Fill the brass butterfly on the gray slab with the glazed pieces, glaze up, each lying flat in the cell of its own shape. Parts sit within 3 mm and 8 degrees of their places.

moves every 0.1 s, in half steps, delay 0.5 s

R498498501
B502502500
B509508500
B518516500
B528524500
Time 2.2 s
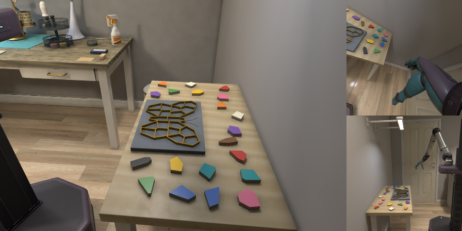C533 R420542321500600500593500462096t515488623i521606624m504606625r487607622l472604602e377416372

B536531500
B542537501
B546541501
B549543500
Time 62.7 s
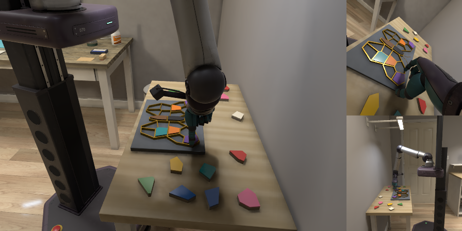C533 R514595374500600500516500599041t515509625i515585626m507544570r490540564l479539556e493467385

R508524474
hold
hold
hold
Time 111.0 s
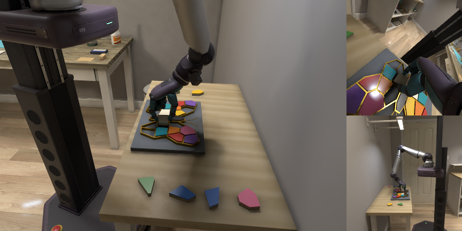C533 R491598400500600500400500495018t515523624i515566625m507545563r490542556l478542551e490467379

R498510501
R498510501
R498508501
hold
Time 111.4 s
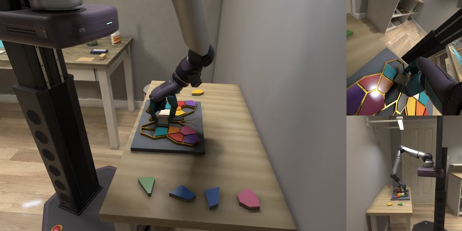C533 R491599400500600500400500495018t515523624i515566625m507545563r490542556l478542551e491469379

hold
hold
Rt500507499i501493499
R497498500t500502500i500498500
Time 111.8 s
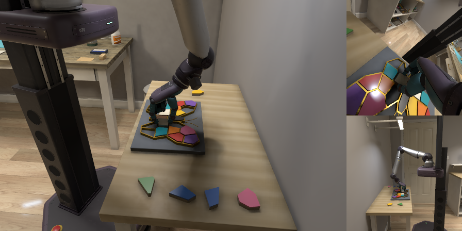C533 R491601400500600500400500495018t515523624i515566625m507545563r490542556l478542551e491470379

R497496500t500499500i500501500
R497494500t500497500i500503500
R499486498t500495500i500505500
R500478497500498500500t500484499i500519499m500499505r500500503l501498502
R508466484500484500500t500487500i500518500m500499506r500499504l500499503
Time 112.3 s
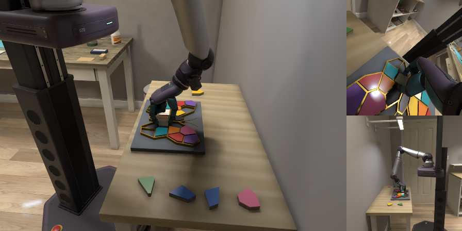C533 R491601400500600500400500495019t515522625i515567626m507545563r490542556l478542551e491470379

R521460467500466500500i500513500m500500506r500500505l501498506e493464515
R544464438500444500500m500500506r500499504l500499503e497468517
R562474415500430500500m500500505r499500504l501498503e501482514
R578484396500422500500m500499504l500499503e501492509
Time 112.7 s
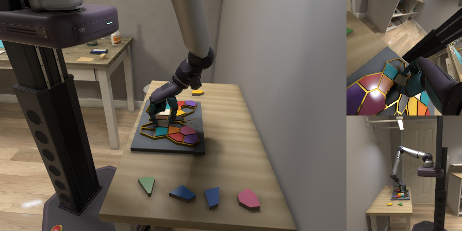C533 R491600400500600500400500495029t515516625i515574626m507545564r490542557l478542551e491469379

R583492387500418500500r500500502e502498506
R587496382500416500500r500500502
R586498380497414500500
R586498380497414500500r500499501
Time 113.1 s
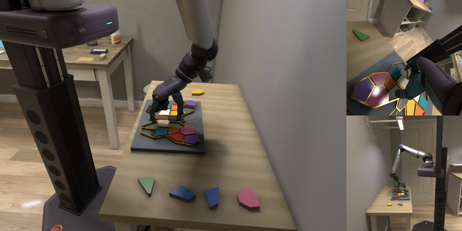C533 R495594394500600500403500474044t515506625i514587626m507544571r490541562l479540556e490465381

R586500380499416498500
R587498382499416498500r500499501
R587500382499416498500
R587504382499414498500
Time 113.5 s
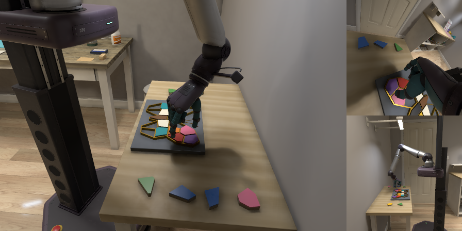C533 R509593376500600501425501434044t515506625i514587626m507543574r490541565l478539559e490464381

R584510381499414498500
R578522391499416498500
R568534403499420498500
R549540432499438498500
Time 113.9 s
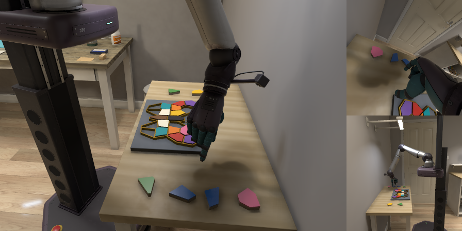C533 R524593356500600501464501407044t515506625i514587626m507543574r490540566l478539559e489464379

R530538456499458498500
R515526479
R504514492500490497500
hold
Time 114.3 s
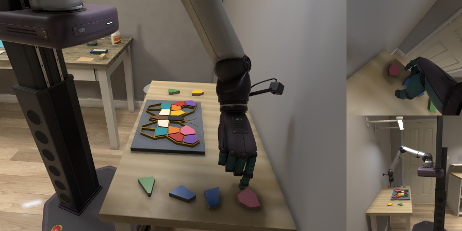C533 R540596336499600500516501401044t515506625i514587626m507543574r490540566l478539559e486470371

hold
R498500501500500500500
hold
hold
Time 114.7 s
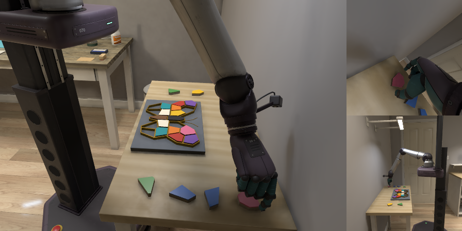C533 R544601330499600500533500406044t515506625i514587626m507543574r490540566l478539559e485475368

R498498501
R498504501t500504500i501497500
R498518501
R498526501
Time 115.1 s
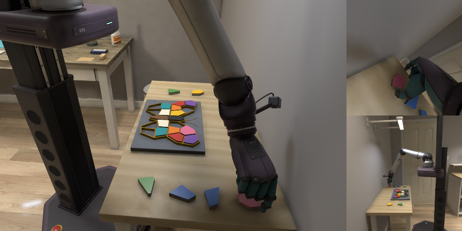C533 R544601330500600500534500406044t515506625i514587626m507543574r490540566l478539559e485475368

R498526501t500503500i500497500
R498518501t500503500i500496500
Rt500503500
Rt500503500i500496500
Rt500503500i500495500
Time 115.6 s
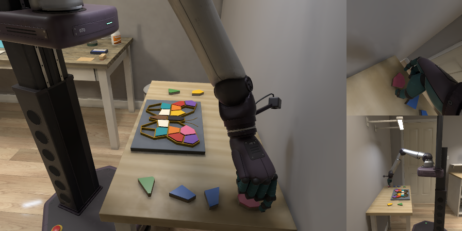C533 R544603331500600500534500406040t515509625i515585626m507543574r490540566l478539559e486477368

Rt500503500
Rt500504500i500495500
R497490500t500504500i500494500
R497474500t500504500i500494500
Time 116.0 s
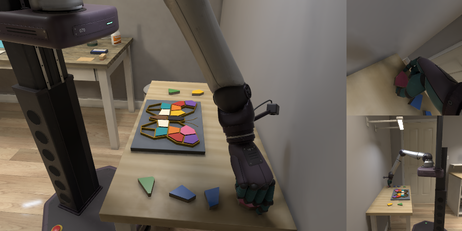C533 R544606331500600500534500406035t515513625i515581626m507543574r490540566l478539559e486479368

R494452512500504500500t500502499i500497499
R488432531500512500500t500507499i500494499m500500499r500500498l501501499
R477432564500522500500t501510498i501492498m500500497r500500497l501501497
R467446601500532500500t501509499
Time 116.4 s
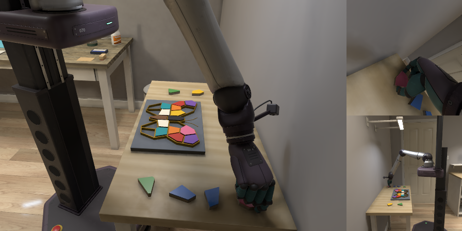C533 R544606331500600500534500406028t515516625i515576626m507543574r490540566l478539559e486479368

R457468631500538500500t501510499i501490498m500500497r500500497
R451484650500542500500m500500497r500500497l500500498
R447494658500542500500t500509499m500500497l500500498
R446498661501542502500m500500497r500500497l500501498
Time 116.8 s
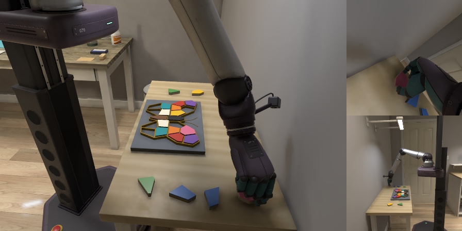C533 R543599333500600500531500405027t515517624i515574626m507543573r490540565l479539558e485471370

R444500660501544502500
R444500660501544502500m500500497r500501497l500501498
R444500660501544502500
R445500662501544502500m500500497r500501498l500501498e532510574
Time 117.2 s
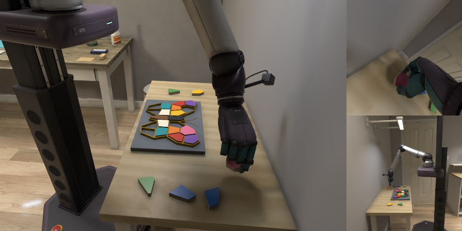C533 R536593353501600500510500401026t515518624i515574625m507543569r490540562l479540555e489463380

R445500662501544502500
R445504662500542500500
R446510653500542500500m500501499r500501499l500500499
R451518640501542502500
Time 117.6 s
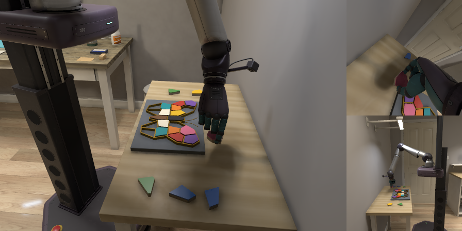C533 R528593379501600500486500401026t515518624i515574625m507543566r490541559l478541553e494463390

R460522611501538502500
R473522574501528502500m500501500r499501499
R484516542
R491508519
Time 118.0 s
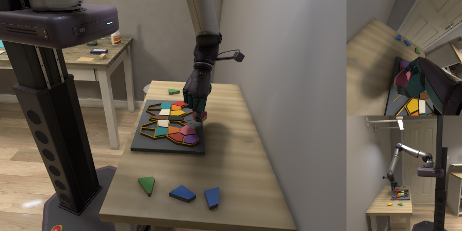C533 R519593405501600500463500407026t515518624i515574625m507543564r490541557l478542552e498465403

hold
R497500502
hold
hold
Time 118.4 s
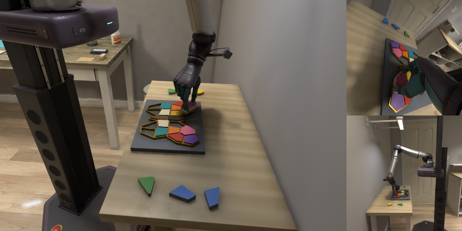C533 R513597423500600500445500416027t515518624i515574625m507545563r490542556l478542551e501471409

hold
hold
R498498497
hold
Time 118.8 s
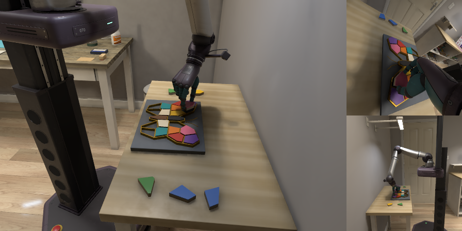C533 R512598424500600500444500417027t515518624i515574625m507545563r489543556l478542551e501471409

hold
R497500500
R499506498500502500500
R499510498
R498512497
R498510497
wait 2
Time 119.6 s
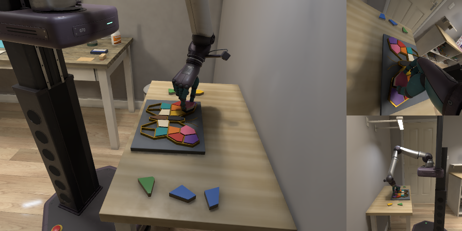C533 R512598424500600500444500417027t515518624i515574625m507545563r489543556l478542551e501471409

hold
Rt499507499i501493499
R497498500t500502500i501498500
R497496500t500499500i500501500
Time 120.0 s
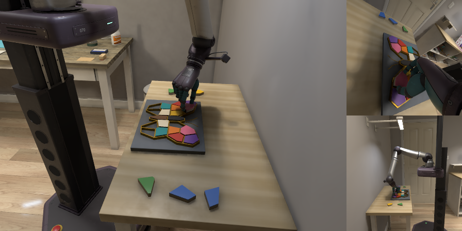C533 R512600424500600500443500418027t515518624i515574625m507545563r489543556l478542551e502473409

R497494500t501497500i500503500
R498488501t501495500i500505500
R500480503500496500500i500506500m500499505r500500503l501499504
R504472519500486500500m500500506r500499504l500499503
R512466543500470500500t500499500m500500506r501498507l501498506
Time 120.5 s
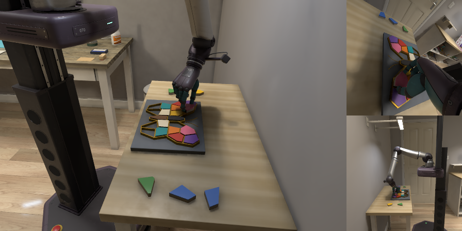C533 R512600424500600500443500418028t514517624i515574625m507545563r489543556l478542551e502473409

R524470584500452500500m499500506r500499504l500500503
R535478618500438500500r500501503l500500503
R542494645500430500500m500499504r500500502l500500502
R543506657500428500500r500500502
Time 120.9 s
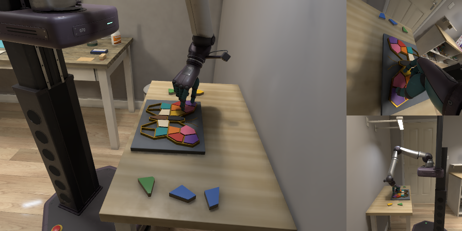C533 R513598424500600500444500417035t515512624i515580625m507544566r489542558l478541553e502472409

R543522650499428498500
R538534633500430497500r500500501l501500501
R526538597500446497500r500499501
R515536561502462499500
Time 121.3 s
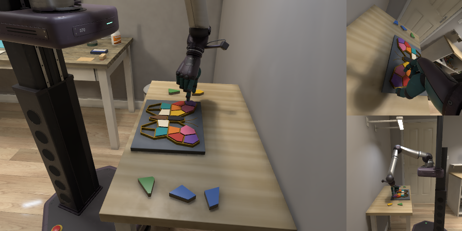C533 R517594438499600500468500405036t515512624i515581625m506544573r490542563l478540557e502470418

R506524528r500499501l500499501
hold
hold
hold
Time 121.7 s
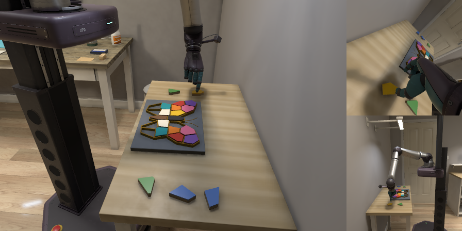C533 R524597462499600500508500400036t515512624i515581625m506543574r490541565l478540559e502476436

hold
R499512498t500505500i500495500
R500522500
R500528500t500505500i500495500
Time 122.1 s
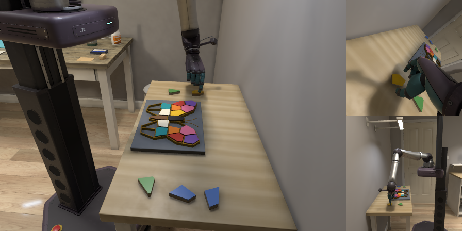C533 R525601468500600500520500402036t515512624i515581625m506543574r490540566l478539560e501481442

R497522500t500504500i500495500
R497514500t500504500i500495500
Rt500504500i500495500
Rt500504500i500495500
Rt500504500i500495500
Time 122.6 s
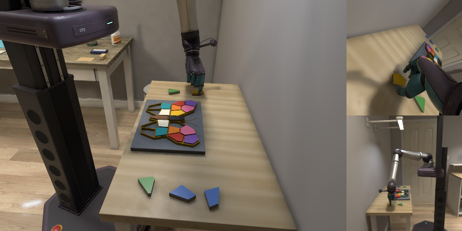C533 R525604468500600500520500402030t515516624i515577625m506543574r490540566l478539560e501482442

Rt500504500i500495500
R499496498t500504500i500495500
R498482497t499501500i500498500
R496464495500496500500t500506499i501494499m500500498r500500498l501501498
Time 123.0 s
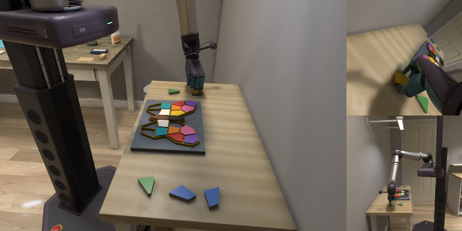C533 R526606468500600500520500402022t515521624i515571625m507543574r490540566l478539560e502485443

R493442488500482500500i501494498m500500497r500500497e492438489
R489430475500464500500t501509498i501491498m500500497l501500497
R483436453500444500500m500500497r500500497l500500498
R476454433500428500500m500500497r500500497l500500498
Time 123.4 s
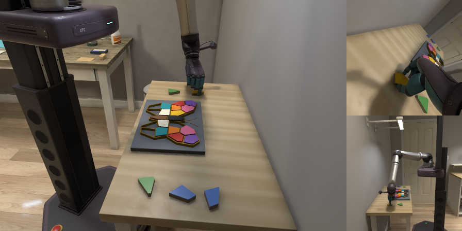C533 R526606468500600500520500402018t515523625i515568626m507543574r490540566l478539560e502484443

R471476420500418500500t501509498i501491498m500500497r500500497l500500498
R468488412500414500500t501510498i501490497m500500497r500500497l501501498
R464496410500414500500m500500497l501501498
R464498410500414500500m500500497r500501497l500501498
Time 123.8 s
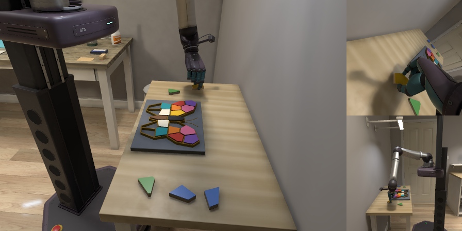C533 R525596464500600500536500407017t515524624i515567626m507544571r490540563l479539557e500472440

R461498410500414500500m500500497l500500498
R462498411500414500500e496484399
R462498411500414500500m500501498r500501499l500501498
R465498412500414500500
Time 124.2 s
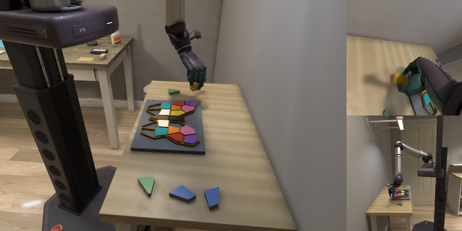C533 R521593451500600500574500433017t516524624i515567625m507544567r490540559l479540554e497461432

R465498412503414500500
R465498412503412500500t500510498r499501499
R464500410502412499500
R467500410502414499500
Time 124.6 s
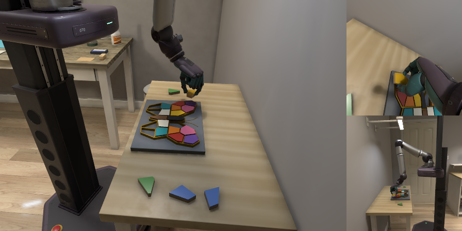C533 R515593436500600499597500476017t516524624i515567625m507544564r490541557l479541552e497457418

R470500418502422499500
R473502426500432500500e407510350
R478502432499440498500
R484506440499444498500e418524391
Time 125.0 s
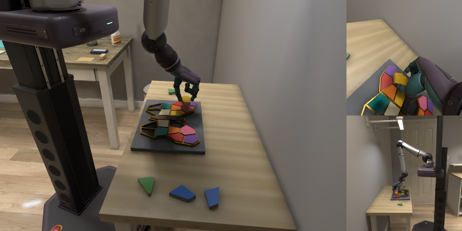C533 R511593423499600500598501518017t515524624i515567625m507545563r490542556l478542551e494456400

R488512447500448497500e461516447
R490516453499450498500e506508501
R487518462500456500500
R488516474500464500500
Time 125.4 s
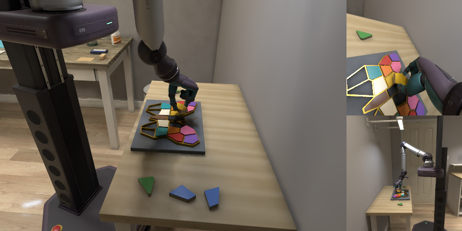C533 R505594410499600500579501561017t515524624i515567625m507545563r490542556l478542551e478457370

R489512485501476502500
hold
hold
R498500501
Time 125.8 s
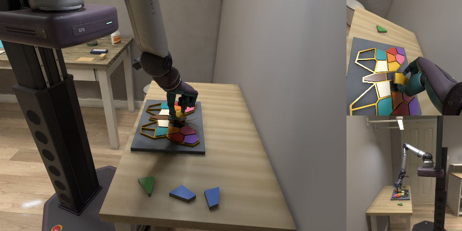C533 R504596401500600500559500581017t515524624i515567625m507545563r490542556l478542551e475459364

hold
hold
hold
hold
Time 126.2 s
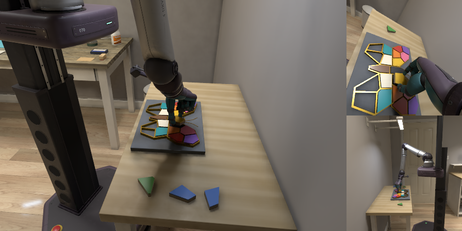C533 R503597399500600500550500586017t515524624i515567625m507545563r490542556l478542551e477459367

R499502498
R499506498
R499510498
R497512500
R497510500
hold
R498502501
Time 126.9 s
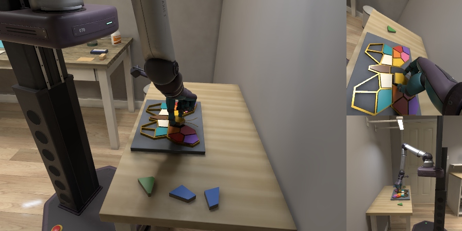C533 R503598399499600500550500586017t515524624i515567625m507545563r490542556l478542551e478460367

hold
hold
hold
hold
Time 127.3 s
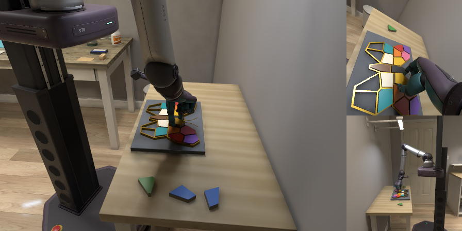C533 R503600399499600500550500586017t515524624i515567625m507545563r490542556l478542551e478462366

R498500501
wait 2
Rt500507499i501493499r500501500
R498498501t500502500i500498500r500501500
Rt500499500i500501500r500499500
R498496501t500497500i500503500r500499500
R497488500t500495500i500506500m500500501
R498480497t500490500i500512500m500499505r500498503l500499501
R499470481t500493500i500509500m500498507r500499506l501498505
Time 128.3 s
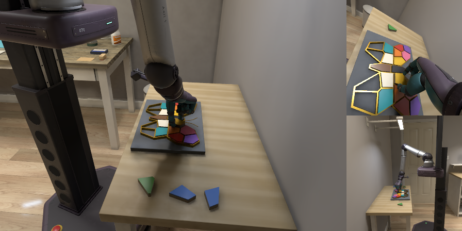C533 R503600399499600500550500586017t515524624i515567625m507545563r490542556l478542551e478462366

R499466458t500496500m500499507l500498504
R502470422m499500506r500500503
R504478390500502500500r500500502l501499503e485488493
R504488366r500500502l501499503
